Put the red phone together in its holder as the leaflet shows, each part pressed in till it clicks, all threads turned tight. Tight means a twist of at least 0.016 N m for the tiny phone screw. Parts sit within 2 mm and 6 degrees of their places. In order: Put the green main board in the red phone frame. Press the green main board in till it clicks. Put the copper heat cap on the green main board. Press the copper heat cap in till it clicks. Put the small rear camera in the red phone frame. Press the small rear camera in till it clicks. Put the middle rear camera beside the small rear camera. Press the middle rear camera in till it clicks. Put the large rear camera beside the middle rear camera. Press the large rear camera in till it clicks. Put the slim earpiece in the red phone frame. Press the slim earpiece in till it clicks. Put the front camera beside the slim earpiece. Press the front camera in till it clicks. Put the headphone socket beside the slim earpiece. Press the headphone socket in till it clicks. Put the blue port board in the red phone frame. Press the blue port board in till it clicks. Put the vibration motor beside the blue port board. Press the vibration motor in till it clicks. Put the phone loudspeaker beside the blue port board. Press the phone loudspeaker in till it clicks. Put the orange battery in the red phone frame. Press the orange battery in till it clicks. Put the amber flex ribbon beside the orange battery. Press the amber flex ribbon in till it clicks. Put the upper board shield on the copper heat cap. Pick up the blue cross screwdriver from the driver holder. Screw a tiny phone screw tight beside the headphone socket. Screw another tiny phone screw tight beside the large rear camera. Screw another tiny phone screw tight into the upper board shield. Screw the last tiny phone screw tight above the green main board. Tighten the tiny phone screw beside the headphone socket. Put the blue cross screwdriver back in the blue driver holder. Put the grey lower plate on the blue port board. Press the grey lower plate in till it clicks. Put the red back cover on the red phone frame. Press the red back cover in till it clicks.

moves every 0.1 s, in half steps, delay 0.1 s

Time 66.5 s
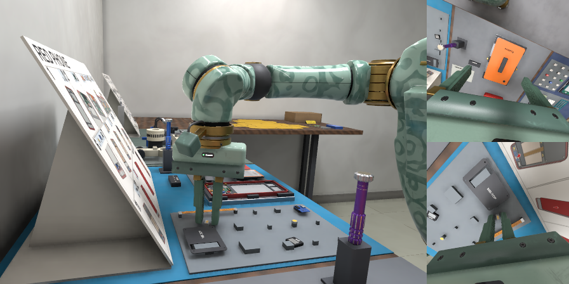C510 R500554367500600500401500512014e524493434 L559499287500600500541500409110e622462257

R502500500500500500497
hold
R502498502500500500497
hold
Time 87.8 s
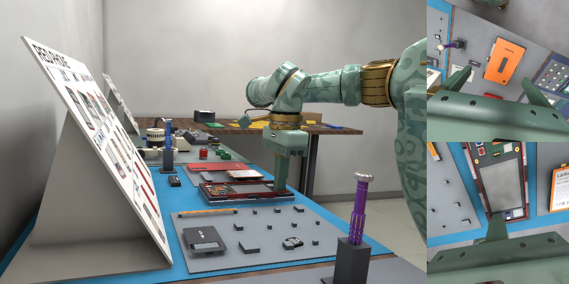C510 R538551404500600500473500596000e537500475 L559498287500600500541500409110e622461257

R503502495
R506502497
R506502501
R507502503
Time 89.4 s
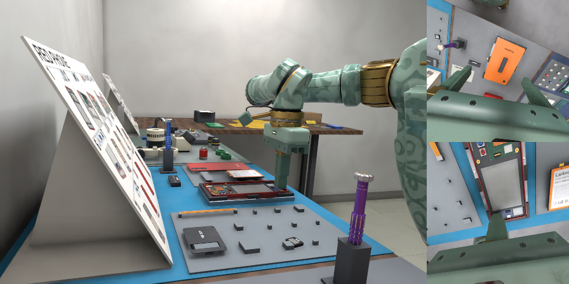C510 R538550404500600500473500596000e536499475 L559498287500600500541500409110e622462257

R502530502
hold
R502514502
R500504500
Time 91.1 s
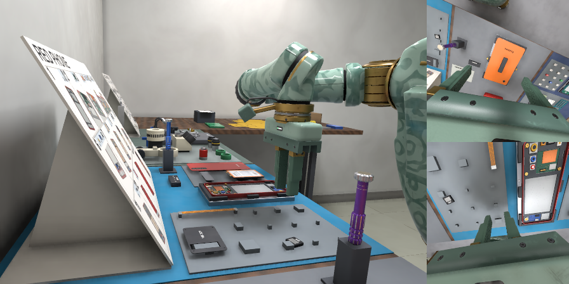C510 R536545381500600501463500593028e526498451 L559498287500600500541500409110e622461257

R490516392498486500500
R492522408500488500500
R494522430498490500500
R496514462
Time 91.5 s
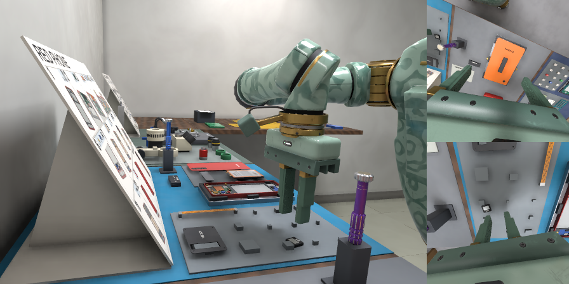C510 R533548359500600501454499589028e525498429 L558499286500600500541500409110e622461257

R498506488
hold
hold
R500506500
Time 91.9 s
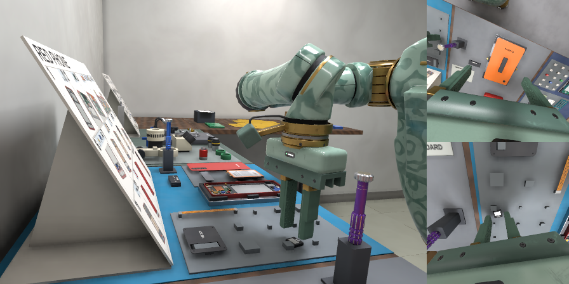C510 R532550354500600500452500588028e525499425 L558498287500600500541500409110e622461257

R500514500
R500518502
R500514502
R502508500
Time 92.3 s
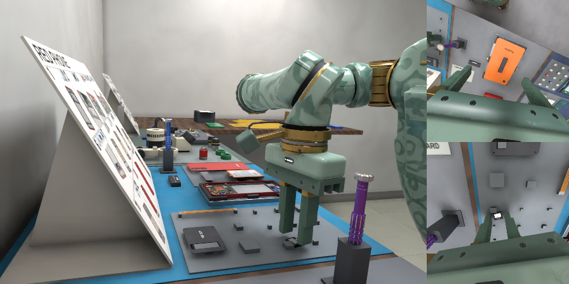C510 R532553354500600500452500588028e526501425 L559499287500600500541500409110e622462257

R502504500500500502497
hold
R500500502500498500497
hold
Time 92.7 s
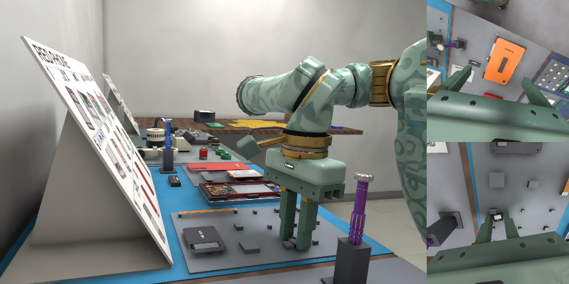C510 R532554354499600500452499588025e526502425 L559499287500600500541500409110e622462257

R500500500500500500497
hold
R502498500500500500497
hold
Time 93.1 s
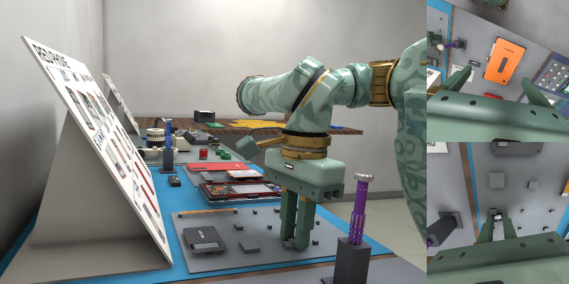C510 R532554354499600500452500588020e526502425 L558499287500600500541500409110e622462257

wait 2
R500480502
R501464506
R502464528500504500500
R502474554500506500500
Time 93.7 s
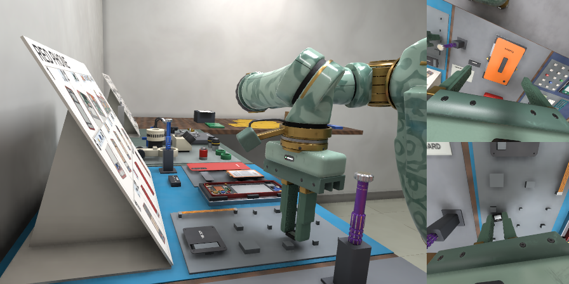C510 R532550354499600500452500588019e525499425 L558499287500600500541500409110e622462257

R502482583500508500500
R505484600500510500500
R506488608502512500500
R504492611502512500500
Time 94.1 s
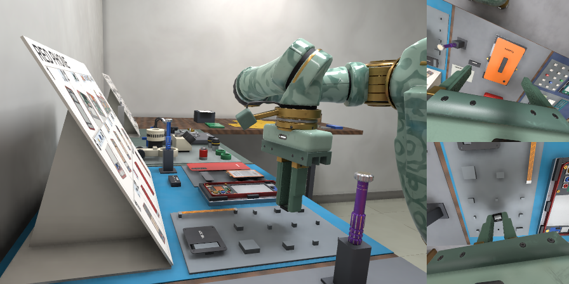C510 R533546370499600500457500590019e525497441 L558499287500600500541500409110e622462257

R504498611502512498500
R504502611502512498500
R504506611502512500500
R506510608500512500500
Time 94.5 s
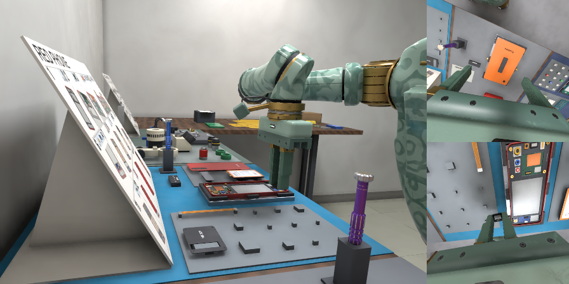C510 R534545394500600500465500594019e531497465 L558499287500600500541500409110e622462257

R506516592500510500500
R502516570502508500500
R502510538
hold
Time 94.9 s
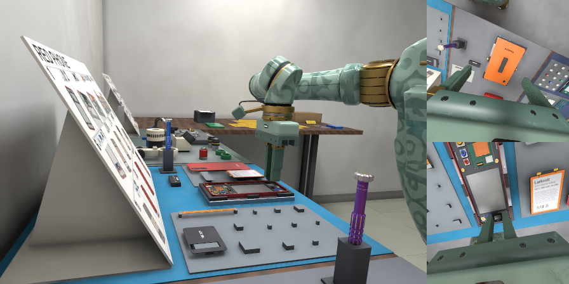C510 R535548413499600500473500596019e543496485 L559498287500600500541500409110e622462257

hold
R500498500
hold
R500502502
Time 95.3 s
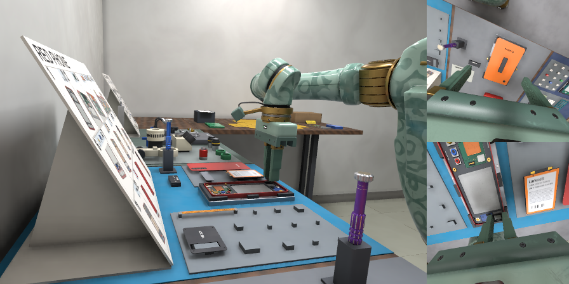C510 R535548415500600500473500596019e544496486 L559499287500600500541500409110e622462257

R502508502
R502508502
R500506500
R500504500
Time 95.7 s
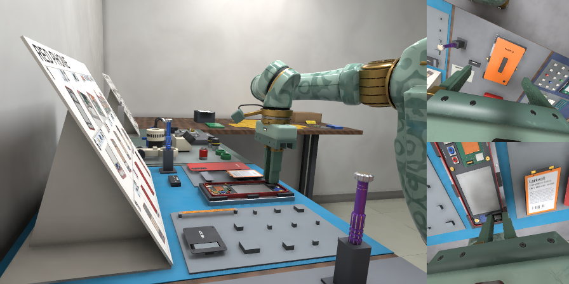C510 R536550415500600500473500596019e544497486 L558499287500600500541500409110e622462257

R502502500500500500504
hold
hold
hold
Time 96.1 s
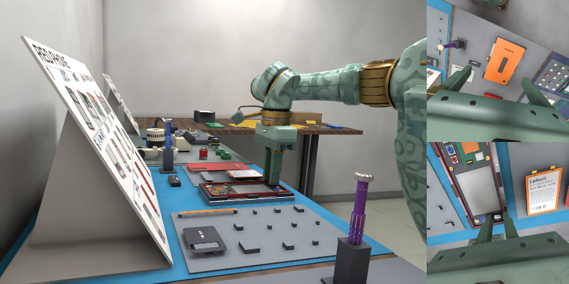C510 R536550415500600500473500596023e544497486 L559499287500600500541500409110e622462257

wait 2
R500494500
R500492500
hold
R500498502500500500477
hold
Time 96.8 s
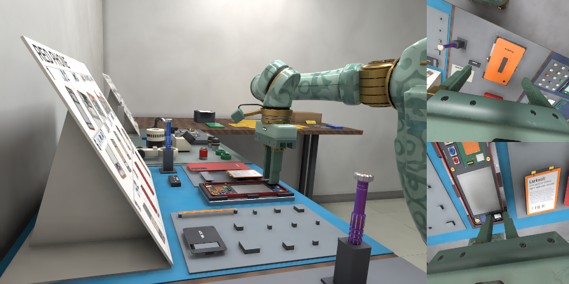C510 R536549415500600500473500596023e544496486 L559499287500600500541500409110e622462257

hold
R502498500
R502502500
R502516500
R504530501
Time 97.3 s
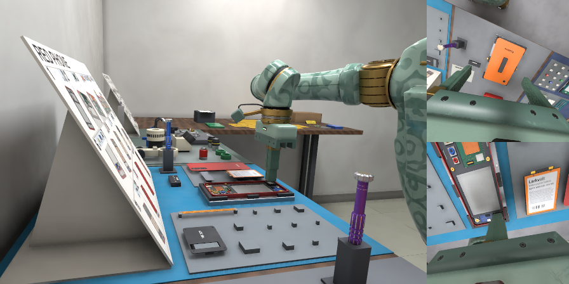C510 R536549415500600500473500596000e544497486 L559499287500600500541500409110e622462257

R504526501
hold
R502514502
R502504500
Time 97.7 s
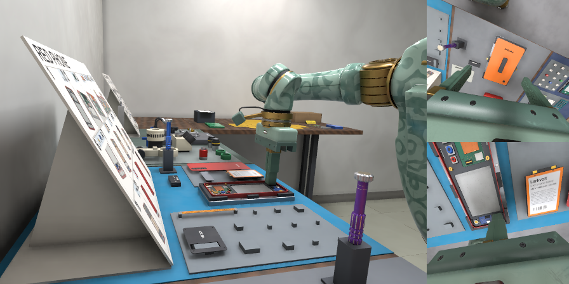C510 R536551415499600500473500596000e544497486 L559498287500600500541500409110e622462257

R500502500
hold
hold
hold
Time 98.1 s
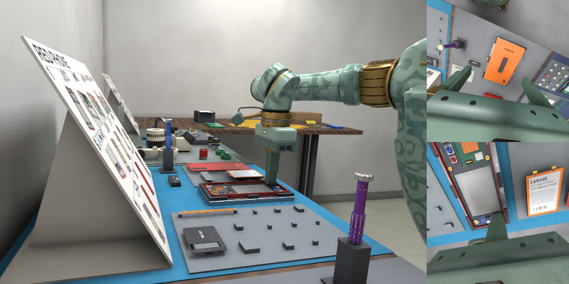C510 R535551415500600500473499596000e544497486 L559498287500600500541500409110e622462257

R502492500
R499482504500500500540
R487472524500500500540
R475470546500500500540
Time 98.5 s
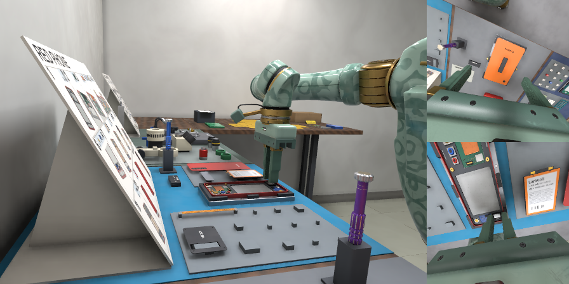C510 R535549416500600501473499596034e544497486 L558499287500600500541500409110e622462257

R462480568500500500531
R453496580
R456514573
R466526558500500500500
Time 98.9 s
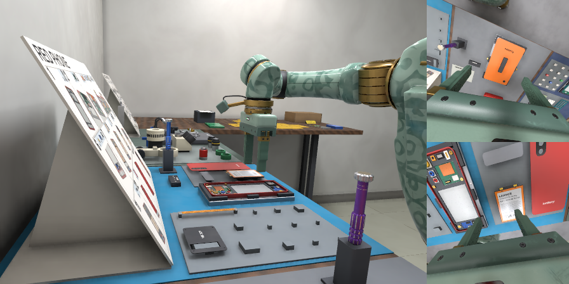C510 R526546431500600500473500596071e554493495 L559498287500600500541500409110e622462257

R483520533
hold
R500500500
hold
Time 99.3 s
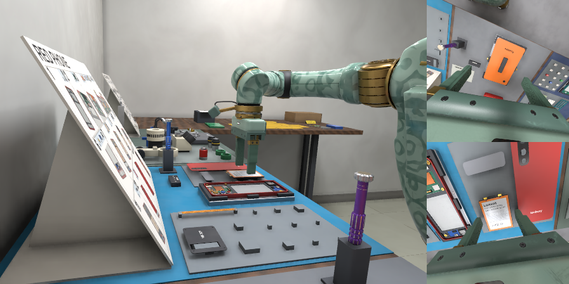C510 R523549437500600500473500596071e558493499 L559498287500600500541500409110e622462257

hold
R502504500
R502510500
R502512500
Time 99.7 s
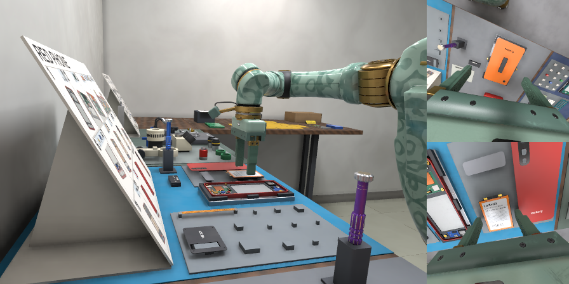C510 R523550436500600500473500596071e558493499 L559498287500600500541500409110e622462257

R500510500
R500506500
R500502500500500500496
hold
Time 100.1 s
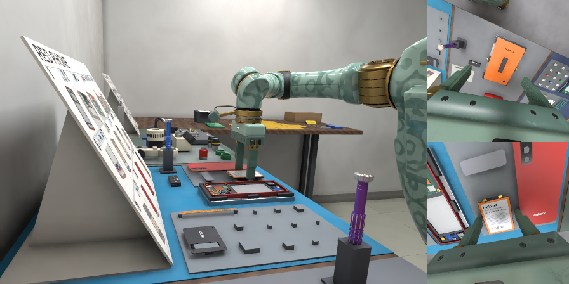C510 R523552436500600500473500596069e558493499 L559499287500600500541500409110e622462257

R502500500500500500496
hold
R502500502500500500496
hold
R500500500500500500496
hold
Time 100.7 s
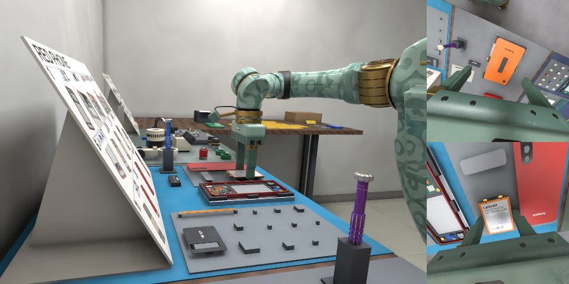C510 R523552436500600501473500596062e558493499 L559498287500600500541500409110e622462257

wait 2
R502486502
R502472498
R501468478
R501472455
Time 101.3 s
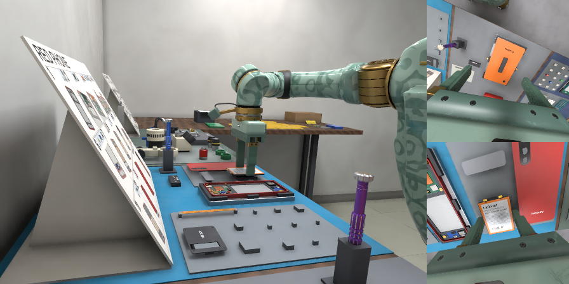C510 R523549436500600500473500596062e558493499 L558499287500600500541500409110e622462257

R502478433
R504484419
R505496414
R504506417
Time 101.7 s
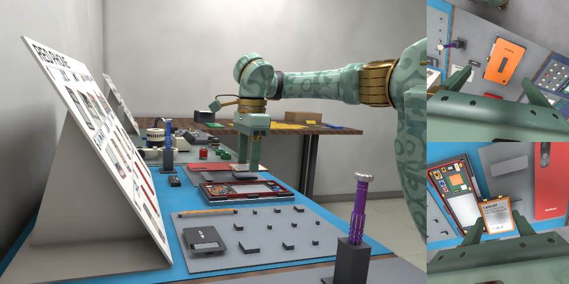C510 R523545423500600501473499596062e547495490 L559499287500600500541500409110e622462257

R504516429
R504518445
R503512469
hold
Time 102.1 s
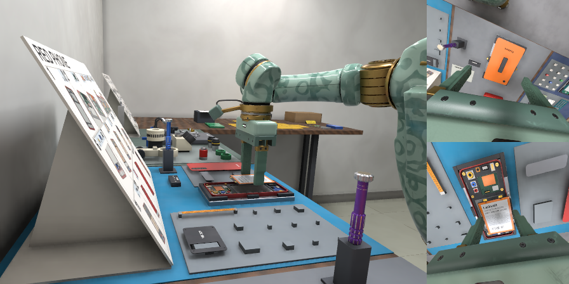C510 R524548407500600501473499596062e537498477 L558499287500600500541500409110e622462257

hold
hold
R502502500
R502506500
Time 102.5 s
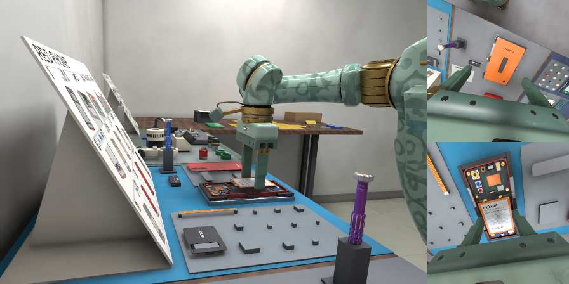C510 R524548406500600500473500596062e537499476 L558499287500600500541500409110e622462257

R500508500
R500506500
hold
R502500502500500502510
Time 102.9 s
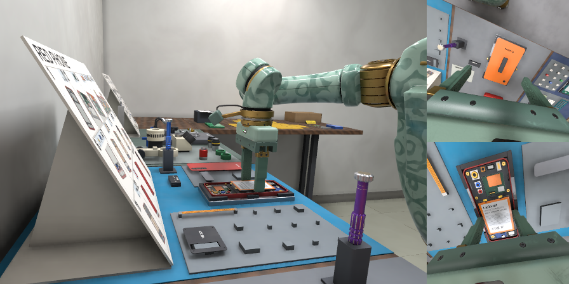C510 R524550406500600500473500596062e537500476 L558499287500600500541500409110e622462257

R502500502500500502505
hold
hold
hold
hold
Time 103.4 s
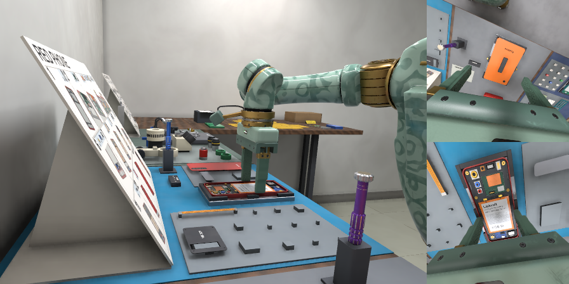C510 R524550406499600501473499596067e537500476 L559499287500600500541500409110e622462257

R500496500
R500492500
hold
R502496502500500500460
R502498502500500500460
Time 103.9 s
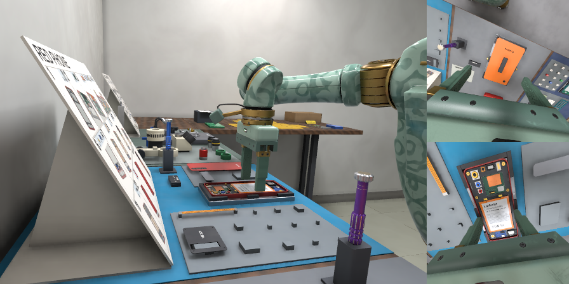C510 R524549406499600501473499596067e537499476 L559499287500600500541500409110e622462257

R502498500500500500460
R502500500500500500465
hold
hold
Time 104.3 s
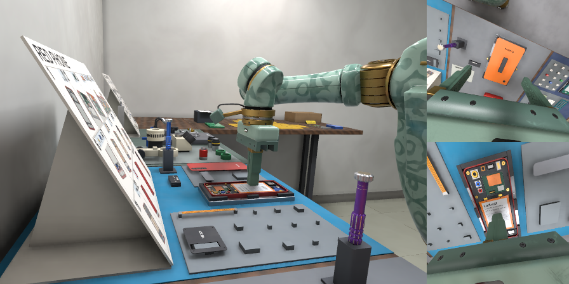C510 R524549406499600501473499596000e537499476 L559499287500600500541500409110e622462257

R500502500
R502516502
R504530501
R504526501
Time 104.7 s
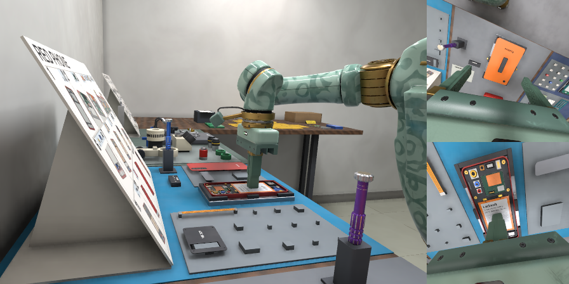C510 R524551406499600501473499596000e537500476 L559498287500600500541500409110e622462257

hold
R502514500
R500504500
R500502500
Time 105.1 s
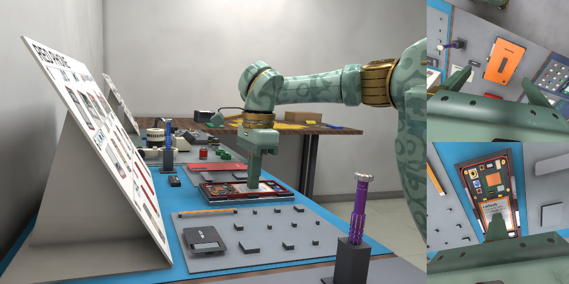C510 R524551406499600501473499596000e537500476 L559499287500600500541500409110e622462257

hold
hold
hold
R500492500
R497480496498500500517
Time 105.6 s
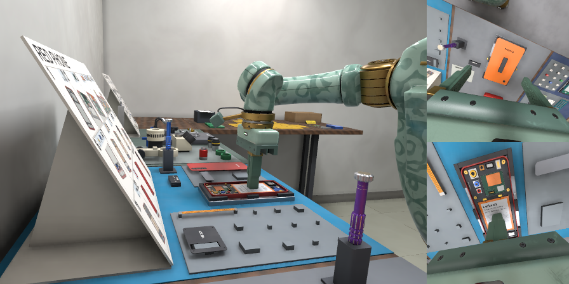C510 R524551406499600501473499596000e537500476 L559498287500600500541500409110e622462257

R485472478e487482480
R467472456
R450478433
R439488418
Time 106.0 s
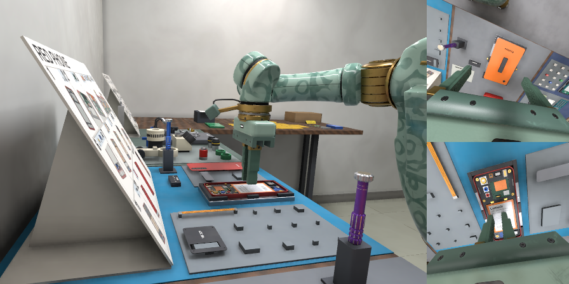C510 R520546401499600500473500596017e534497472 L559498287500600500541500409110e622461257

R434500413
R437512414
R447520427
R457524444
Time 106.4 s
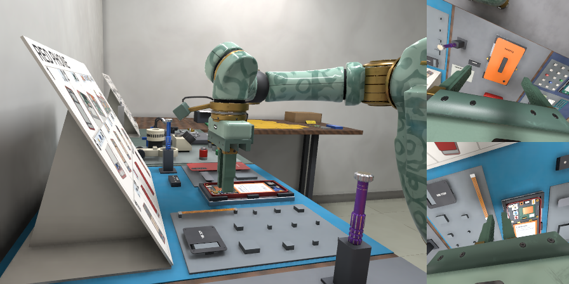C510 R506546384500600501473499596017e527497452 L559498287500600500541500409110e622461257

R477518469
hold
hold
hold
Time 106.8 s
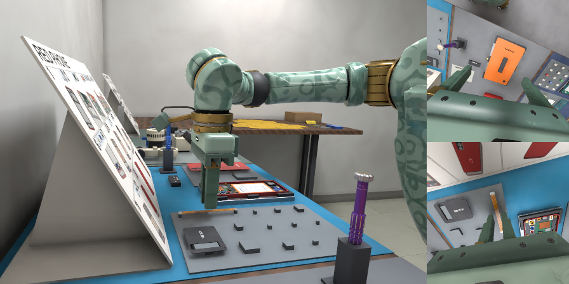C510 R500550376499600500473499596017e525498443 L558499287500600500541500409110e622461257

R500506500
R500510500
R500512502
R500510502
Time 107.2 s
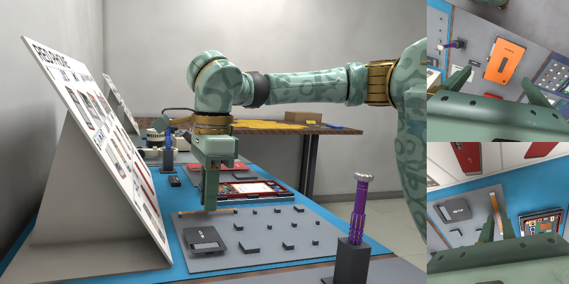C510 R500551376499600500473500596017e525499443 L558499287500600500541500409110e622461257

R500506500
R500504500500500500497
hold
hold
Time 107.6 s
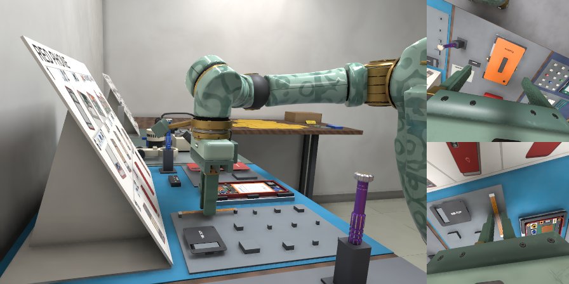C510 R500553376499600500473500596017e525500443 L559499287500600500541500409110e622461257

hold
hold
hold
R502498500500500500497
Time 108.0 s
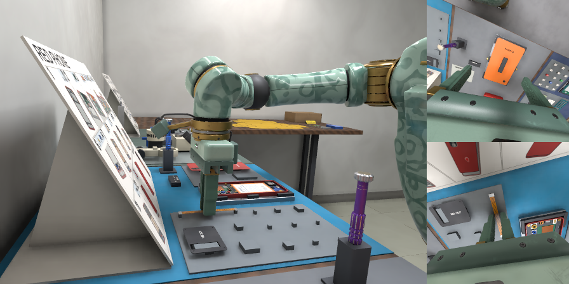C510 R500553376499600500473500596014e525500443 L558499287500600500541500409110e622461257

hold
R502498500500500500497
hold
hold
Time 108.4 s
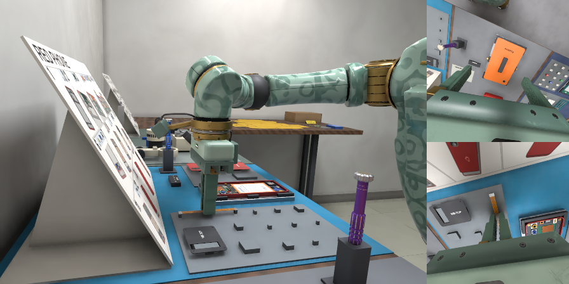C510 R500553376499600500473500596008e525500443 L558499287500600500541500409110e622461257

hold
R500484502
R503470506
R518468524
R535472545
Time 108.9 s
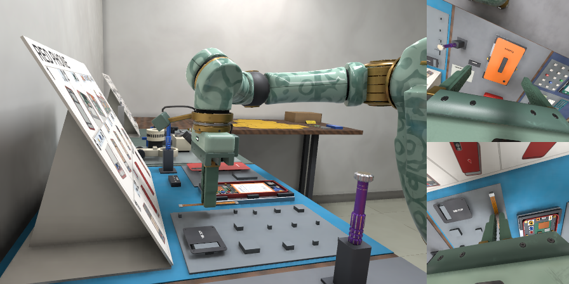C510 R501549377499600500473500596008e525498444 L558499287500600500541500409110e622461257

R548476568
R561484582
R566496587
R566506587
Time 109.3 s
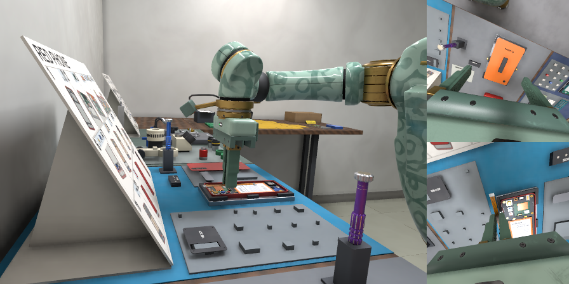C510 R512545392499600500473500596008e528496459 L558499287500600500541500409110e622461257

R556516575
R543520558
R525512533
R510504511
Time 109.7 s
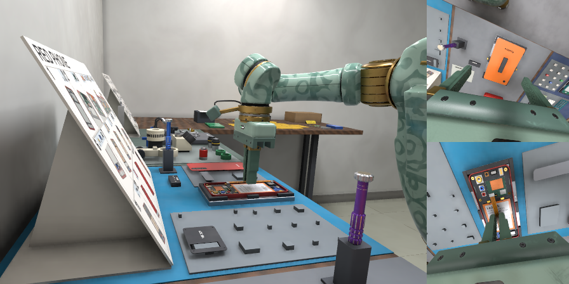C510 R523548406499600500473500596008e536497475 L559499287500600500541500409110e622461257

hold
hold
R500506500
R500512500
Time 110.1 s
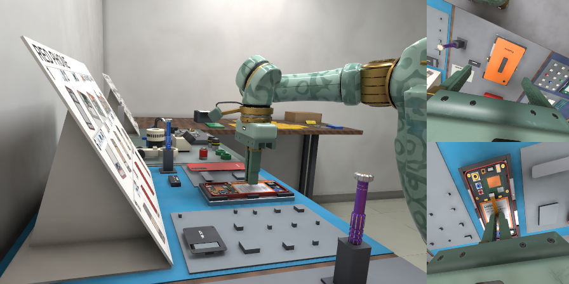C510 R523548406500600500473500596008e537498476 L559499287500600500541500409110e622461257

R500512500
R502508500
hold
R502500500500500500504
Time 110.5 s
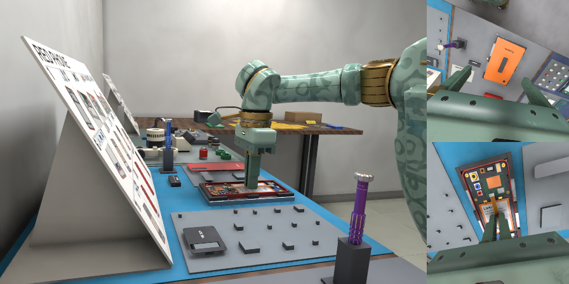C510 R523551406500600500473500596008e537499476 L558499287500600500541500409110e622461257

R500500500
hold
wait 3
R502492502
R502486502
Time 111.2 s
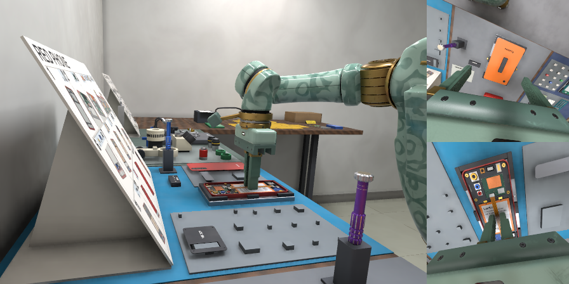C510 R523551406500600500473500596012e537499476 L559499287500600500541500409110e622461257

hold
R502496502502500500488
hold
R502498500500500500500
